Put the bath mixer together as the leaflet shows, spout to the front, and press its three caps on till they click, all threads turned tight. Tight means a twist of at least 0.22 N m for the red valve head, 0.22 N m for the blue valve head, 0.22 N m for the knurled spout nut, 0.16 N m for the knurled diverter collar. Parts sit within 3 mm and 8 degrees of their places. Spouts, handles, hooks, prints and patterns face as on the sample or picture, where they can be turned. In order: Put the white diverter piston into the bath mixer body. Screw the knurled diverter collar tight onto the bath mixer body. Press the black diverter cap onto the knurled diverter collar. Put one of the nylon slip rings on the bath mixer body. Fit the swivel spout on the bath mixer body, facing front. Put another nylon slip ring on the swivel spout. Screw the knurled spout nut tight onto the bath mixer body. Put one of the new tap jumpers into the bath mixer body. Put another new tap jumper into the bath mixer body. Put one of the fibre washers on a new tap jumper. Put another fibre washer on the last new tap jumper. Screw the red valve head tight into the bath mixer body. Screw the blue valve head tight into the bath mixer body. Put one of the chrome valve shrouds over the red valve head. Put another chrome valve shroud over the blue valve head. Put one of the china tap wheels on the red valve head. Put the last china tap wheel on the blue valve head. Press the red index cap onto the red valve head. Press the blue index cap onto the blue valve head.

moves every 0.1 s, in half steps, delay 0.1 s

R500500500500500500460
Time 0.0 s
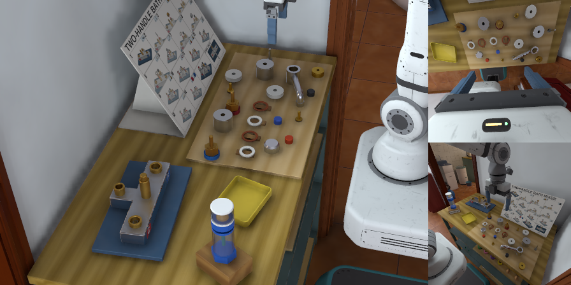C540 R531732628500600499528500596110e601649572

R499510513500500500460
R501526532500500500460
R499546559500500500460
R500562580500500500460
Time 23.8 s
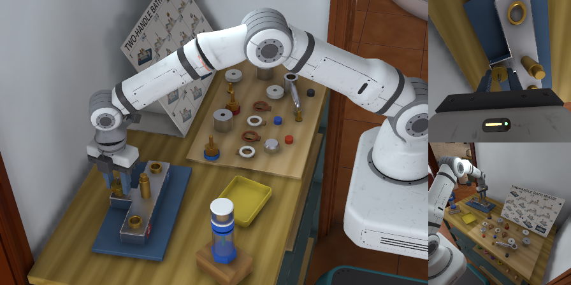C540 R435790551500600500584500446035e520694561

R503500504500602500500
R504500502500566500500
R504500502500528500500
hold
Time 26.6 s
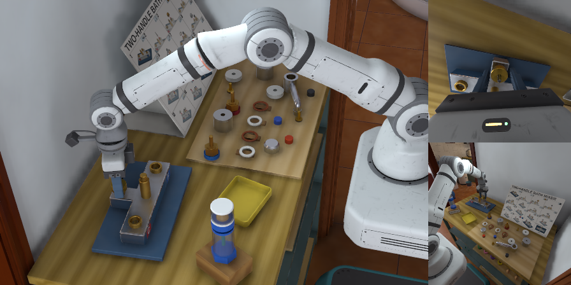C540 R436790551500600500481500598046e520694561

R500500500501390498500
R502500501501390498500
R501498498502390501500
R500498500500392500500
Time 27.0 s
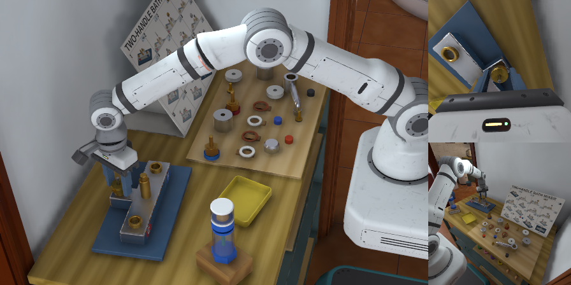C540 R436790551501600500417501556046e520694561

R500500500500392500500
R500502500500398500500
R502500501500432500500
hold
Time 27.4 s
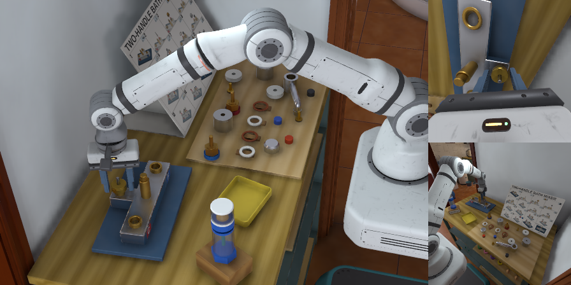C540 R436790551500600500401500484046e520694561

hold
hold
R500498500500500500479
hold
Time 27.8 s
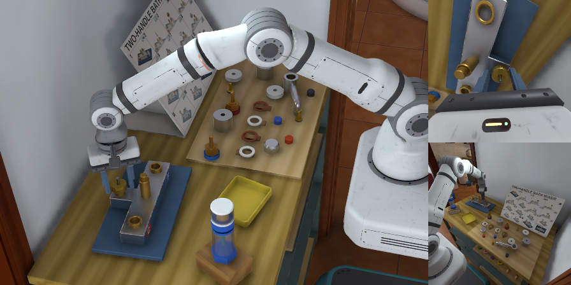C540 R436790551500600500404500472046e520694561

hold
hold
R503500499
hold
R503500499500524500500
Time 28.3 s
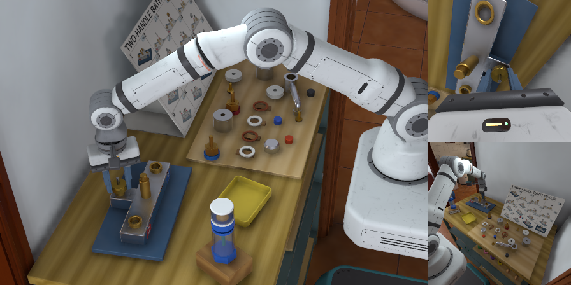C540 R435790551500600500404500472035e520694561

R503500499500566500500
R503500499500598500500
R503500499500608500500
R503500499500610500500
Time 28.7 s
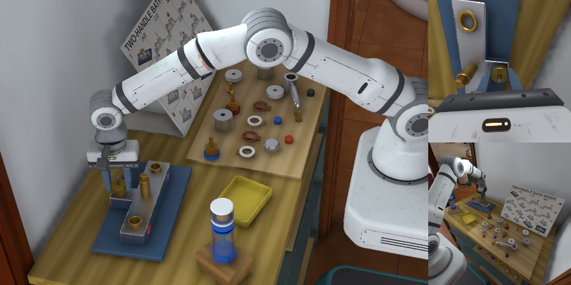C540 R436790551500600500401500510035e520694561

R501500498500610500500
R500500500500610500500
R500500500499610502500
R500500500499610502500
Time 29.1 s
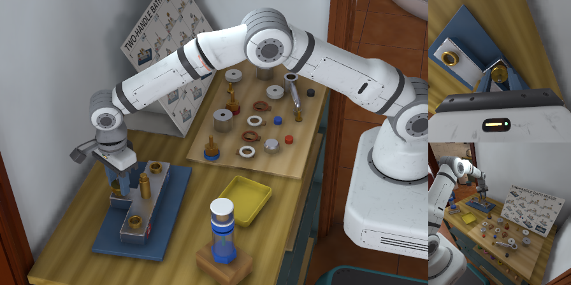C540 R436790551500600500436500577035e520694561

R500500500500610500500
R500500500500610500500
R500500500500610500500
R500500500500610500500
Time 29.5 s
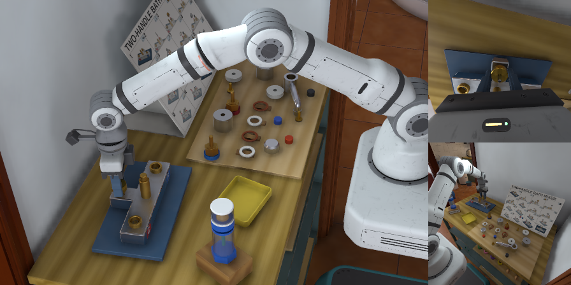C540 R436790551500600500509500600035e520694561

R502500501499610502500
R502500501499610502500
R501500503500610500500
R501500503500610500500
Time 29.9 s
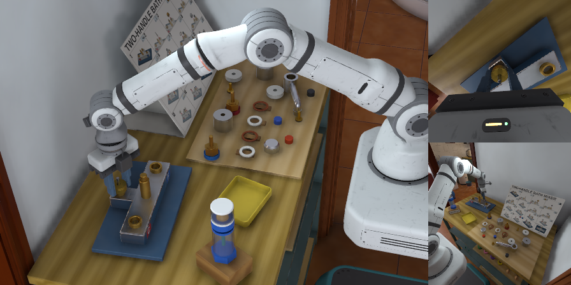C540 R436790551500600500577500564035e520694561

R501500503499610502500
R501500503499610502500
R501500503499610502500
R502500501500610500500
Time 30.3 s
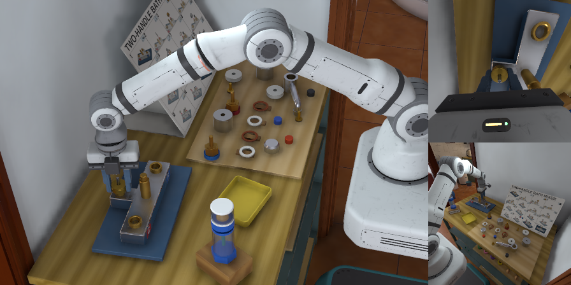C540 R436790551500600500600500492035e520694561

R502500501500610500500
R504500502499608502500
R504500502500608500500
R504500502500586500500
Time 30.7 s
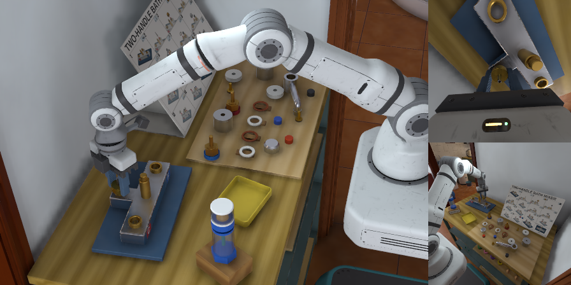C540 R435790551500600500565500424035e520694561

R504500502500546500500
hold
hold
hold
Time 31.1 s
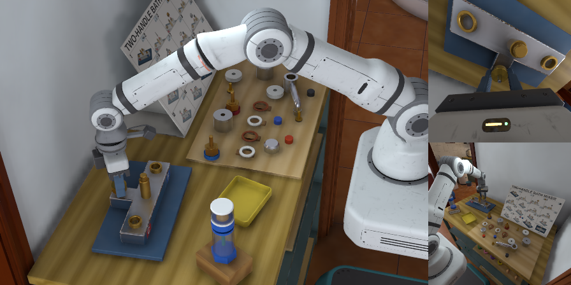C540 R435790551500600500531500405035e520694561

R504500502500500500511
hold
hold
hold
hold
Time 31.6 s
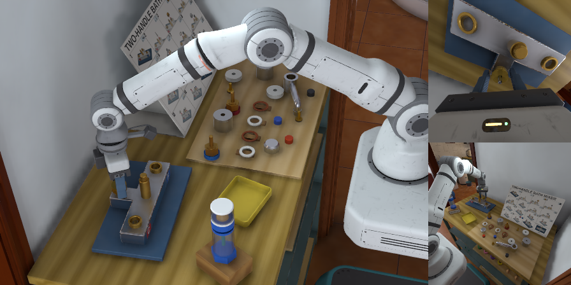C540 R436790551500600500531500405046e520694561

hold
R500498500500476500500
R500498500500434500500
R500500500500404500500
R500500500500392500500
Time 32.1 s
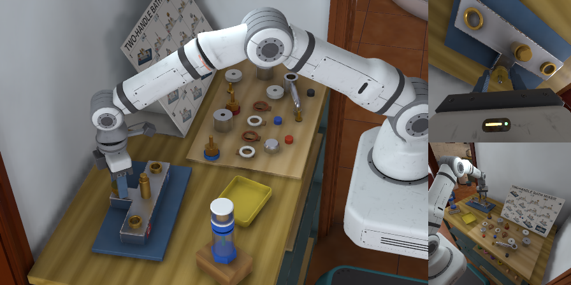C540 R436790551500600500549500413046e520694561

R501500498500390500500
R501500498502390501500
R500500500502390501500
R500498500501390498500
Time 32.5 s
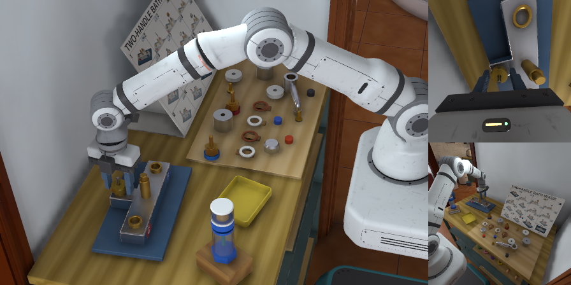C540 R436790551500600500596500472046e520694561

R500498500501390498500
R500500500500392500500
R502500501500392500500
R502500501500390500500
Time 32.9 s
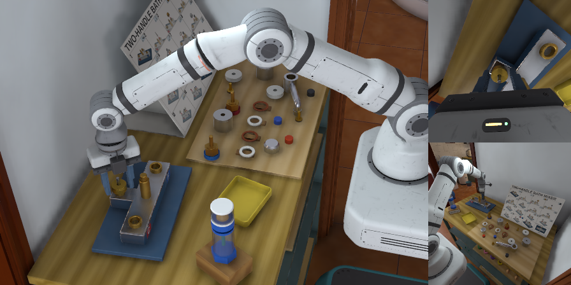C540 R436790551500600500588500548046e520694561

R500500500500390500500
R500500500500390500500
R500498500502390501500
R500498500502390501500
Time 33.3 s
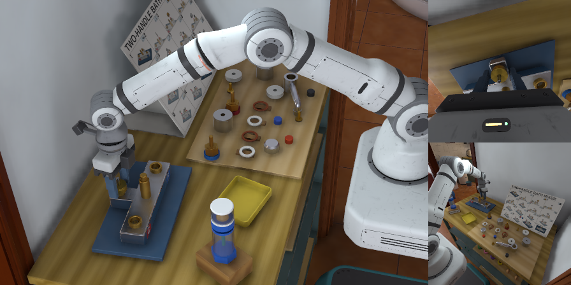C540 R436790551500600499529501596046e520694561

R501498498500390500500
R500500500501390498500
R500500500501392498500
R500500500502392501500
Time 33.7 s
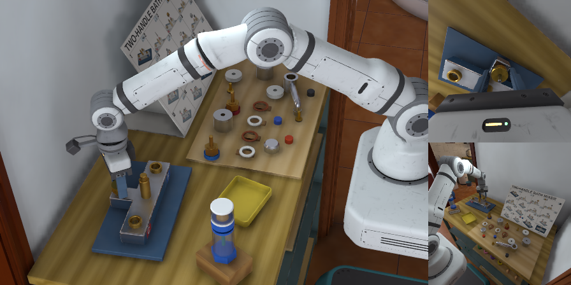C540 R436790551500600500453500588046e520694561

R500500500500390500500
R502500501500390500500
R500500500500390500500
R500498500500390500500
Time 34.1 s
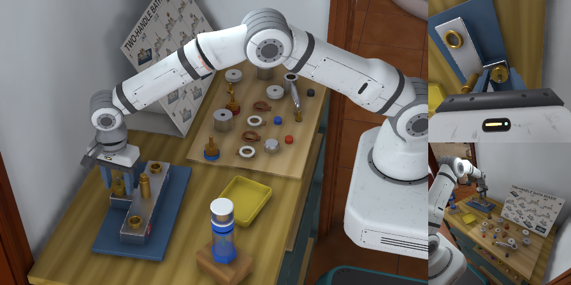C540 R436790551500600500405500530046e520694561

R500498500500414500500
R500500500500456500500
hold
hold
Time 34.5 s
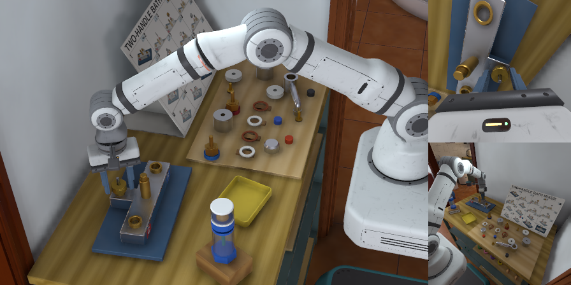C540 R436790551500600500404500473046e520694561

R500500500502500501479
hold
R503500499500500500500
hold
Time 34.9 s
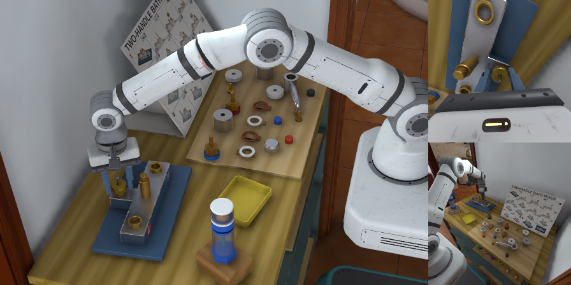C540 R436790551500600500404500472036e520694561

R502498501500508500500
R502500501500544500500
R502500501500584500500
R502500501500604500500
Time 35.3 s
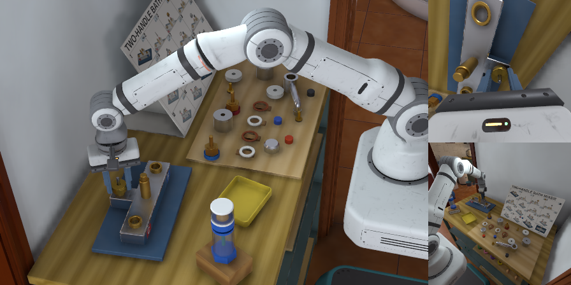C540 R436790551500600500401500483035e520694561

R502500501500608500500
R502500501500610500500
R502500501499610502500
R502500501499610502500
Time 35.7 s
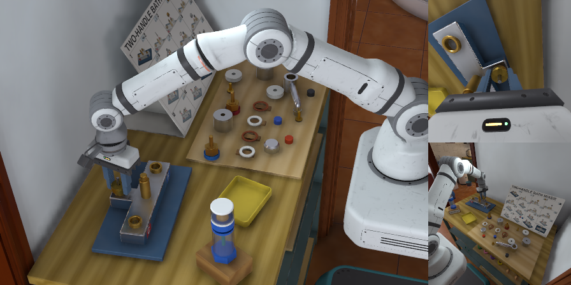C540 R436791551500600500417500556035e520694561

R502500501500610500500
R502500501500610500500
R502498501500610500500
R502498501498610499500
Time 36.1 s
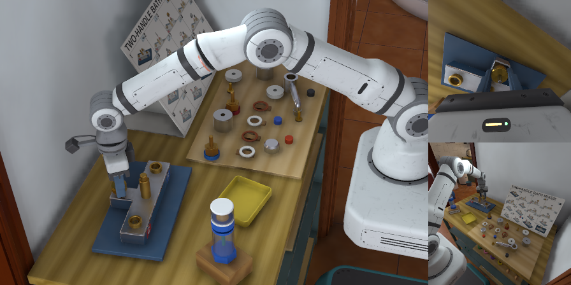C540 R436791551500600500480500598035e520694561

R502498501499610502500
R502498501499610502500
R502498501499610502500
R502498501497610501500
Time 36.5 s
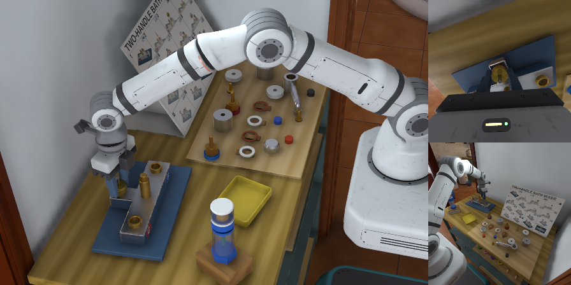C540 R436791551500600500555500584035e520694560

R502498501497610501500
R502498501499610502500
R502498501499610502500
R502498501499610502500
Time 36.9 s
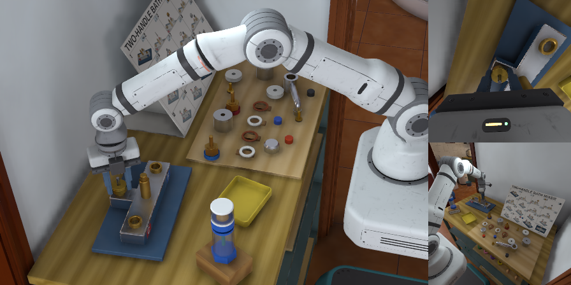C540 R436791551500600500598500521035e520694561

R502498501499610502500
R502498501500610500500
R502498501500610500500
R502498501500610500500
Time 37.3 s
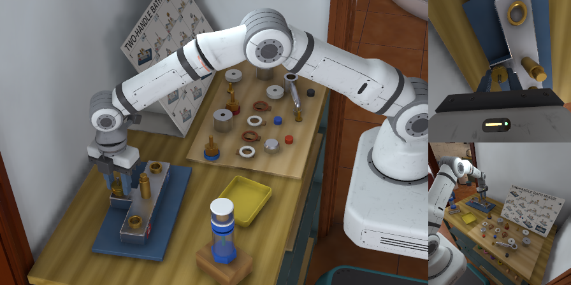C540 R435791551500600500584500446035e520694561

R502498501500602500500
R502498501500566500500
hold
R502498501500504500500
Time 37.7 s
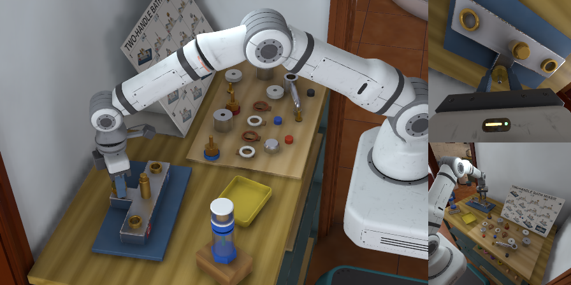C540 R435791551500600500533500406035e520694561

hold
R502498501500500500511
hold
hold
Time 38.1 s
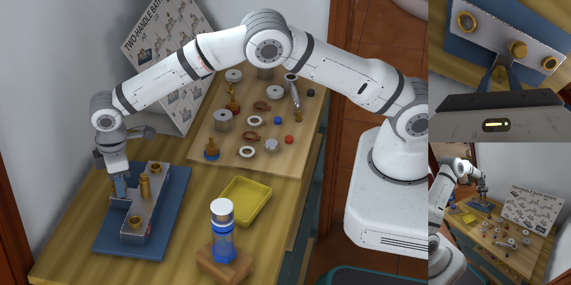C540 R436791551500600500531500405039e520694561

hold
R500500500500492500500
R500500500500456500500
R500500500500418500500
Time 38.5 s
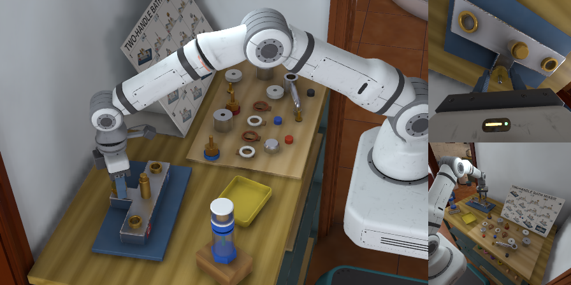C540 R436791551500600500536500407046e520694561

R500500500500398500500
R501498498500394500500
R501498498500392500500
R500500500500392500500
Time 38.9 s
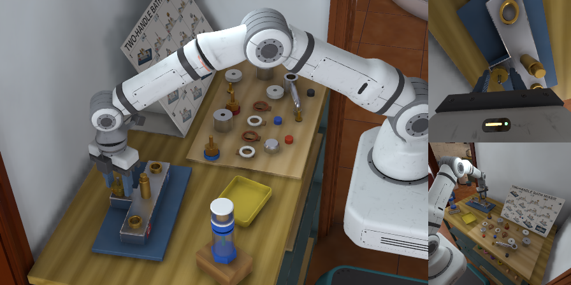C540 R436791551500600500588500453046e520694561

R500500500500392500500
R502500501500392500500
R502498501500392500500
R500500500500392500500
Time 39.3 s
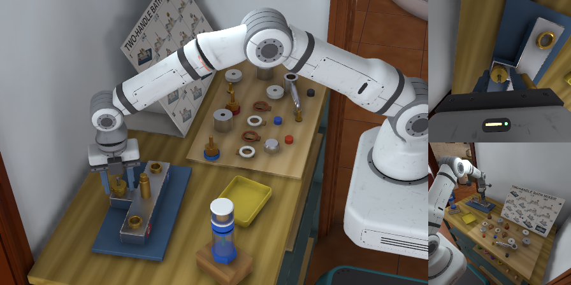C540 R436791551500600500596500527046e520694561

R500500500500392500500
R500500500502392501500
R500498500502392501500
R500498500500392500500
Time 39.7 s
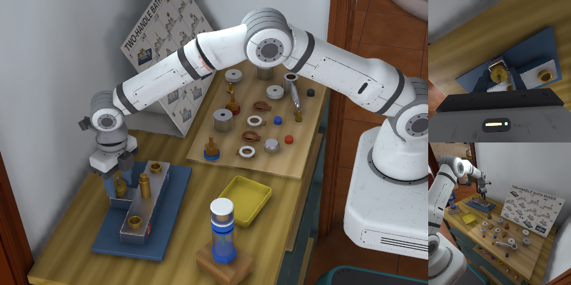C540 R436791551500600500550500586046e520694561

R500500500501392498500
R500500500501392498500
R501500498500392500500
R500500500500392500500
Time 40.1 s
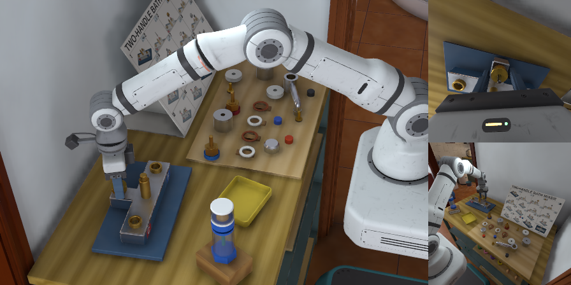C540 R436791551500600500476500597046e520694561

R502498501500392500500
R500500500500392500500
R500500500502392501500
R500500500502392501500
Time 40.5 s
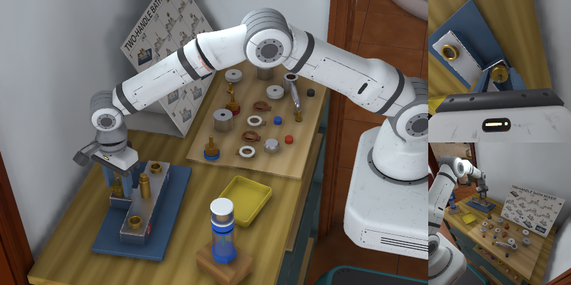C540 R436791551500600500415501553046e520694561

R501498498500392500500
R502498501500400500500
R501500503500434500500
R500500500
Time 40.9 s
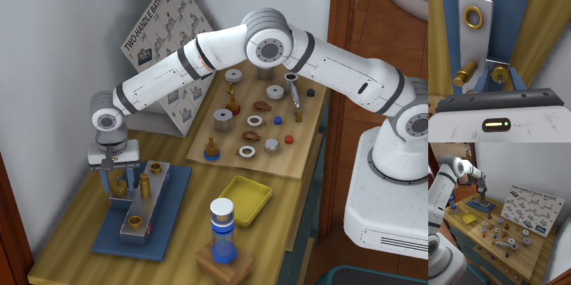C540 R436791551500600500401500484046e520694561

hold
hold
R500498500500500500479
hold
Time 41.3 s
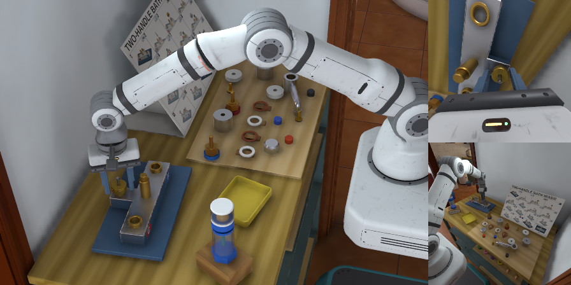C540 R436791551500600500402500479046e520694561

hold
R502500501
R502500501500508500500
R502500501500542500500
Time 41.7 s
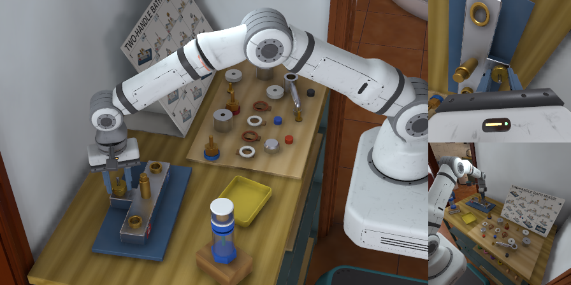C540 R436791551500600500402500479035e520694561

R502500501500582500500
R502500501500604500500
R502500501500608500500
R502500501500608500500
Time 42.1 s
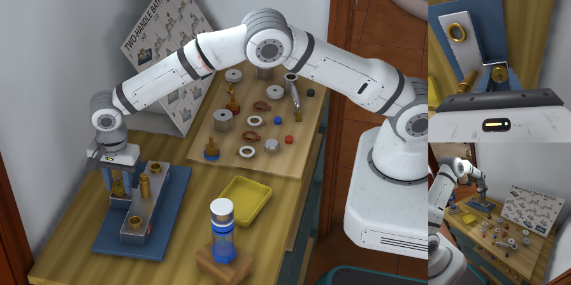C540 R436791551500600500406500535035e520694561

R502500501500608500500
R502500501500608500500
R502500501500608500500
R502500501500608500500
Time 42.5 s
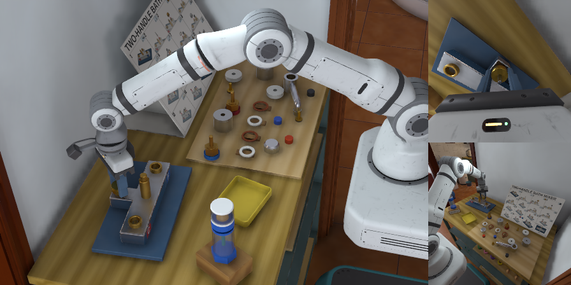C540 R436791551500600500457500590035e520694561

R502500501499608502500
R502500501499608502500
R502500501500608500500
R502500501498606499500
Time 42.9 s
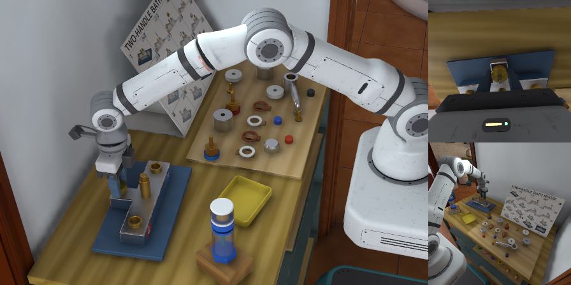C540 R436791551500600500531500595035e520694561

R502500501498606499500
R502500501500608500500
R502500501500608500500
R502500501499608502500
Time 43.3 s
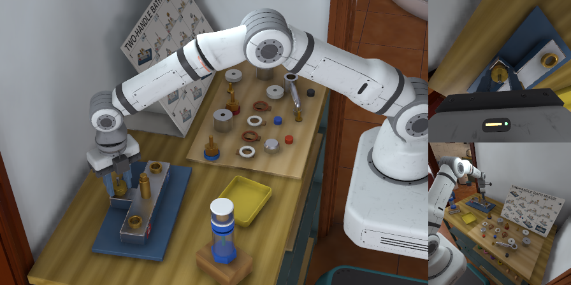C540 R436791551500600500588500547035e520694561

R502500501499608502500
R502500501500608500500
R502500501500604500500
R502500501500586500500
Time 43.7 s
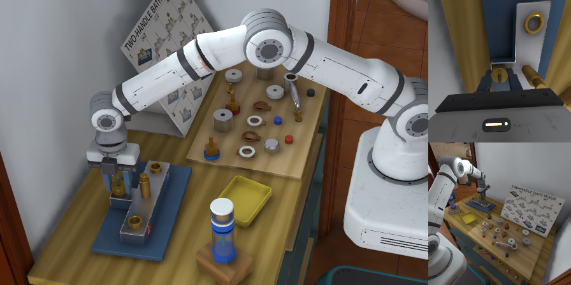C540 R436791551500600500597500474035e520694561

R502500501500564500500
R500500500500542500500
R501500498499526502500
R501500498499514502500
